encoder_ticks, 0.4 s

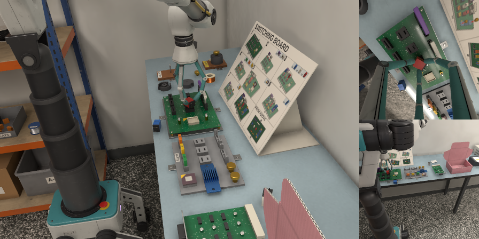R joints 87 26 -121 87 -91 58 -59, 487 -66 50, -1 0 -100, 51 -86 -1, 29, tips 0 -20 199, 19 12 199, -18 11 199. Torso joints 487. Base. Camera 388 -1090 616, 5 84 -53, 99 -12 -9
3042,2347,676,3043,1013,2711,1382,29,0,-20,199,19,12,199,-18,11,199,487,0,0,2048

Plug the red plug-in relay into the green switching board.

3029,2342,675,3028,1015,2707,1372,14,0,-11,196,7,5,195,-6,5,196,487,0,0,2048
